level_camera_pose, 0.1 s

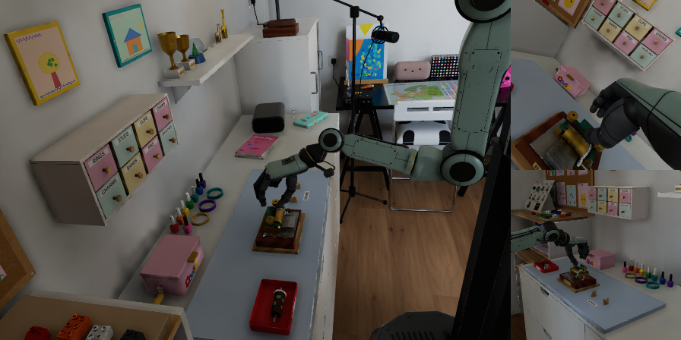R -24 662 959, -34 94 -1, -94 -34 -4, 34, tips 19 29 149, 31 83 150, 8 83 149, -13 49 79. Camera 1658, -6 49 87, 99 12 0
R494665490466594499406466496034t500500500i500500500m500500500r500500500

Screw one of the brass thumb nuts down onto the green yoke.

R495665493458590494411457487034t500499500
